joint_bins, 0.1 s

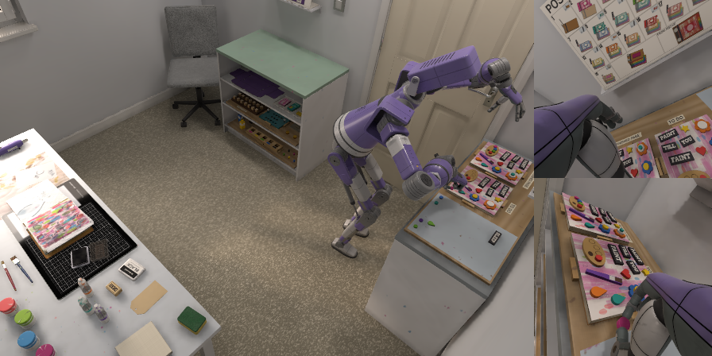R joints 102 51 -101 131 32 -59 63, 416 -70 69, 0 0 -100, 84 54 0, 6, tips 18 32 107, 18 61 108, 6 45 64, -10 42 58. L joints 117 44 -46 118 71 -114 60, 476 162 399, 0 0 -100, -100 0 0, 96, tips 15 12 123, 21 -106 124, 4 -106 125, -13 -107 122. Torso joints 397. Base. Camera 321 -1618 1440, -37 59 -72, 84 54 1

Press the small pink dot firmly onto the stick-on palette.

127 111 132 117 131 122 131 0 128 128 128 128 128 128 128 128 128 128 128 128 128 128 128 128 128 128 128 255 128 128 128 128 128 128 128 128 128 128 128 128 128 128 128 128
